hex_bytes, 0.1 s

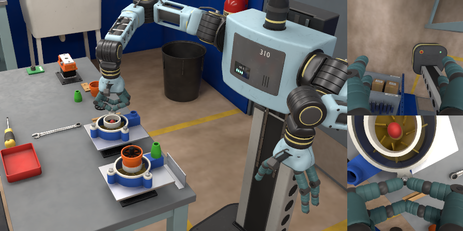R -186 741 1175, 0 100 0, -100 0 5, 3, tips 19 -10 109, 19 9 109, -19 5 107, -19 -5 107. L 281 636 691, 0 100 0, -64 0 77, 112, tips 19 66 131, 19 -66 131, -19 -66 131, -19 66 131. Base. Camera 1682, 2 54 84, 100 -3 0

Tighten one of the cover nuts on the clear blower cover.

800800800800800800F6E8007B982780086784080084E8348007B2834800800800800800800000800800800800800800800800800800800800800800800
